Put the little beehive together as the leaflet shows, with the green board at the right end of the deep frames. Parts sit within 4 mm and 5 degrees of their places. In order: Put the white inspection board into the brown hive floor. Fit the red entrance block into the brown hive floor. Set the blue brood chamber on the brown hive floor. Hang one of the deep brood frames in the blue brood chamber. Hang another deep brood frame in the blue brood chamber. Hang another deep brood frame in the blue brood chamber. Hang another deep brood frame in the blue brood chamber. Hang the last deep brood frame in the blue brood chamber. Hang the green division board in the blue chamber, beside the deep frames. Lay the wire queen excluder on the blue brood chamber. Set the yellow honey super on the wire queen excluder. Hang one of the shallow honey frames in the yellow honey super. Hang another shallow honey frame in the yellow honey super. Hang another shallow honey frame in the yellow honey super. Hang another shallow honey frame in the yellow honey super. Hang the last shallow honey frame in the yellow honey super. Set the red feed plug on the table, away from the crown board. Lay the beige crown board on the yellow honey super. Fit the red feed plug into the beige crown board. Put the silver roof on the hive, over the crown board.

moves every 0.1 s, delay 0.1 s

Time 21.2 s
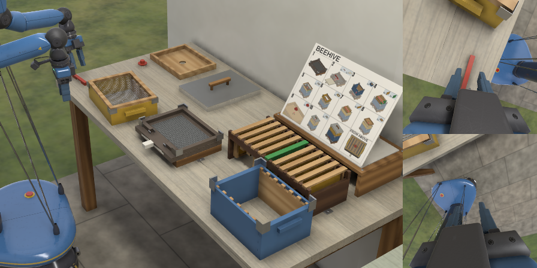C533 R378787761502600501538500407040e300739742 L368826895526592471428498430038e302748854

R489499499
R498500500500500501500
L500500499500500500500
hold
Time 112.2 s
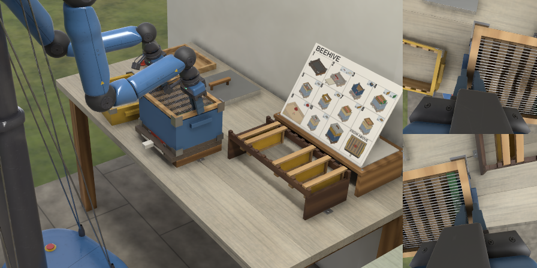C533 R502792745521597514556500417016e423748693 L467792796522596515556500417015e376737768

hold
hold
R500501500500500500515 L500501500500501500515
hold
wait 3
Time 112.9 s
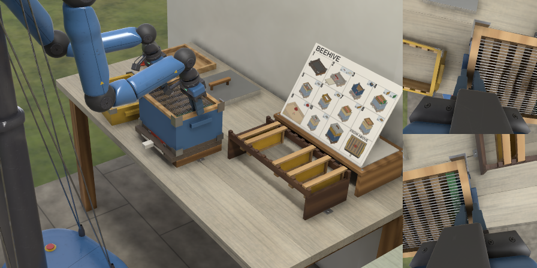C533 R502792745521597514556500417016e423748693 L466792796522596515556500417016e376737768

hold
R500493500 L500493500
R500479500 L500479500
R494472508501501499504 L495476506500500500504
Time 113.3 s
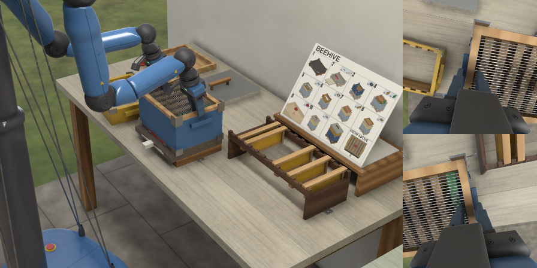C533 R501791744520597514556500417031e423748693 L466791796522596515555500417030e376737768

R480478520 L484487518
R469488530500501499500 L474501529501501499500
R465497535500501499500 L468511536
R464502537501502499500 L466516539501502499500
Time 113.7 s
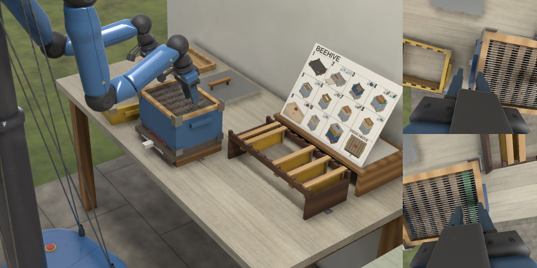C533 R494782752522597514555500416035e423748694 L461786803523596515555500416035e371739770

R464504537501502499500 L467516540501502499500
R464504536501501499500 L468516539501501499500
R465504536501501499500 L468516538501501499500
R465504536501501499500 L467517538501502499500
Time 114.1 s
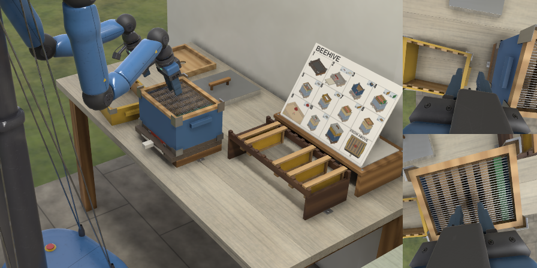C533 R478784769525596514553499415035e421748696 L446793821525596515553500415034e362743773

R464504536502502499500 L467517538
R463504537 L466517538501501499500
R464504537501501499500 L466516539501501499500
R465507536501501499500 L467516539501502499500
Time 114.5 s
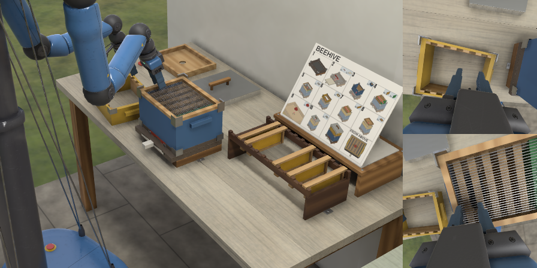C533 R463786785527595515550499414035e421747703 L432800838527595515551500414034e355744777

R466514534501501499500 L468516538
R470523531501501499500 L467516538501501499500
R474532527501501500500 L466516538502501499500
R476537524501501500500 L469515535502501499500
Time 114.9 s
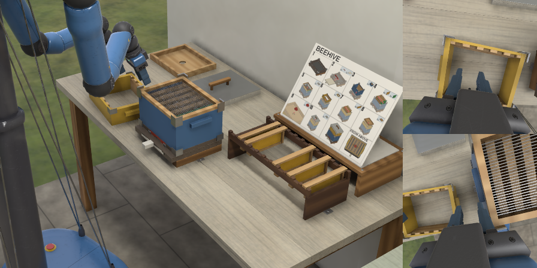C533 R448792801529594515549499413035e420745713 L417808855529594516549499413034e353743783

R477540522501501500500 L475512529501501500500
R480537519501501500500 L483508520500501500500
R485531516 L492503509
R490520511501500500500
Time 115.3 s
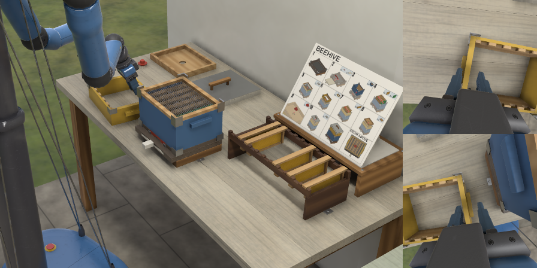C533 R439809811531594515547499412035e417741723 L407813868530594516547500412034e352741790

R496508504
R499501500
hold
hold
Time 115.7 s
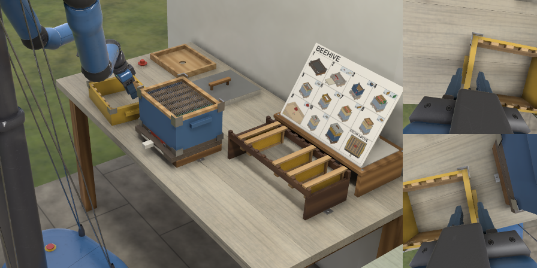C533 R436814814531594516547499412035e417739727 L406813869530594516547500412034e351740791

hold
R501514500 L501510499
R501527500500499500500 L501520499
R501530500 L501522500
